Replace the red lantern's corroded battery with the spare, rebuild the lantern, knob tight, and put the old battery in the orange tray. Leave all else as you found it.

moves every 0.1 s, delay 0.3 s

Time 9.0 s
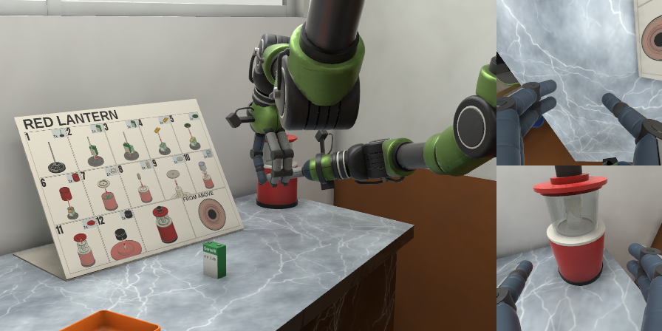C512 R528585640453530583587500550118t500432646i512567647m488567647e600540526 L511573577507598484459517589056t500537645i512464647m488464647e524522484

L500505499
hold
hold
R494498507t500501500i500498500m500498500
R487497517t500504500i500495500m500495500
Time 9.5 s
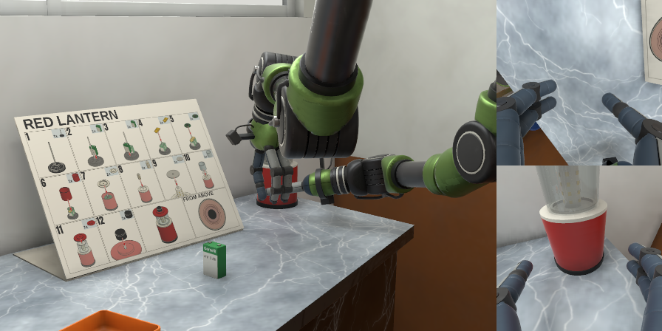C512 R528592640453530583587500550118t500432646i512567647m488567647e600549525 L511580577507598484459517589056t500537645i512464647m488464647e524531484

R481497528
R478498533t500504500i500495500m500495500
R480498531i500498500m500498500
R484498525t500511501i500491501m500491501
R490498515t500502500i500498500m500498500
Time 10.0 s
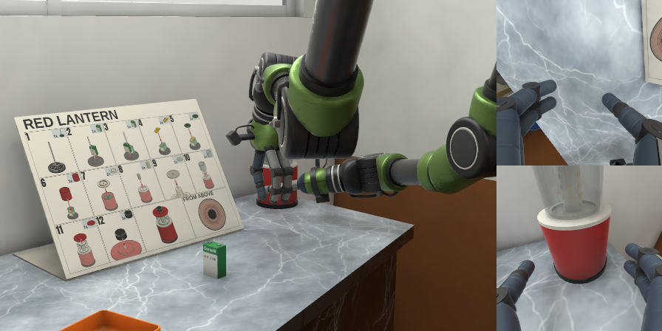C512 R526592643453529583587500550112t500435646i512563647m488563647e598547531 L512580577507599484459517589056t500537645i512464647m488464647e524531484

Rt500509501i500492501m500492501
Rt500496499i500504499m500504499
hold
hold
R500499499t500503500i500496500m500496500
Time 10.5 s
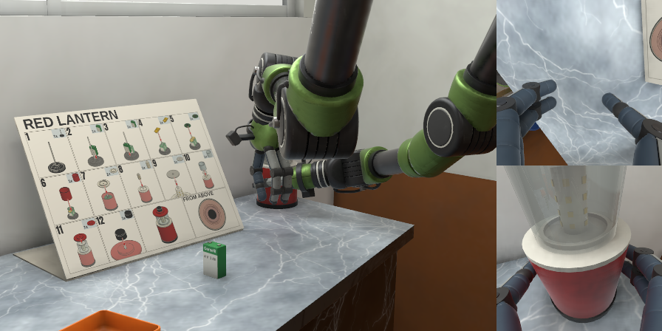C512 R519592654453529583587500550097t500443646i512556647m488556647e592541543 L511580577507599484459517589056t500537645i512464647m488464647e524531484

Rt500504500
Rt500504500i500494500m500494500
Rt500504500i500495500m500495500
Rt500504500i500500501m500500501
Rt500501500i500499500m500499500
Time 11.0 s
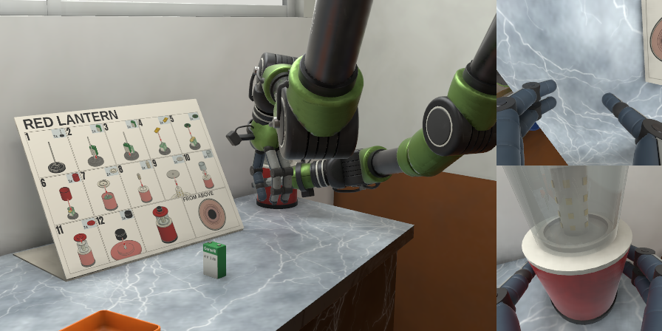C512 R519592654453529583587500550099t500441646i512557647m488557647e592541543 L511580577507599484459517589056t500537645i512464647m488464647e524531484

Rt500512501i500489501m500489501
Rt500525499i500478500m500478500
Rt500534496i500471498m500471498
hold
Rt500534496i500471498m500471498
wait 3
R500497499 L500498499
R500492499e499492502 L500493499e499493501
R500485499e499485502 L500485499e499485501
R500475499e499477502 L500476499e499477501
R500463499501500501500e500474500 L500469498e499472502
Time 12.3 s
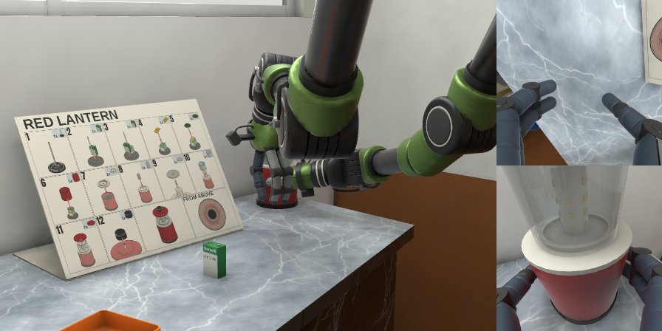C512 R519592654453530583587500550089t500447646i512553647m488553647e592541543 L511580577507599484459517589056t500537645i512464647m488464647e524531484

R501458498e501473498 L500466497e499470502
R501461498e501472499 L500467497e499470502
R501465498e500472501 L500470498e499470502
R500468499e499471502 L500472498e499470502
R500467499e499471502 L500471499e499470502
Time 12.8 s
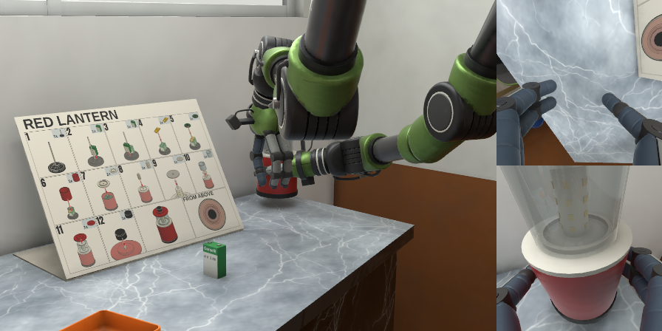C512 R519584654453530583587500550089t500447646i512553647m488553647e592534542 L511571577507599484459517589056t500537645i512464647m488464647e524524484

R500467498e499471502 L500471498e499470502
R500467498e499471502 L501470498e499470502
R500468498e499471502 L501471498e499470502
R500469498e499471503 L501471498e499471502
R500469498e499471502 L500472498e499471502
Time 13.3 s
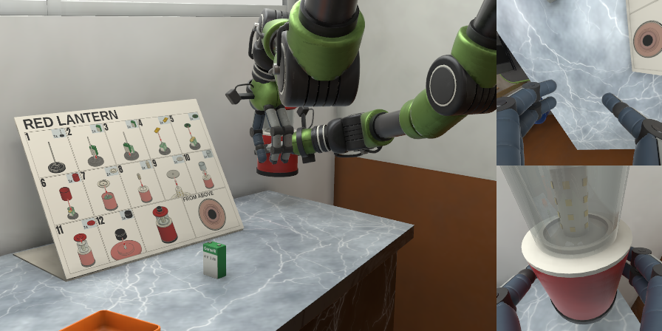C512 R519571654453530583587500550089t500447646i512553647m488553647e592523542 L511560577507598484459517589056t500537645i512464647m488464647e524512484

R500473498e498470504 L500475498e499471502
R501478498e498472505 L500481498e499474501
Re497480507
hold
L500498498
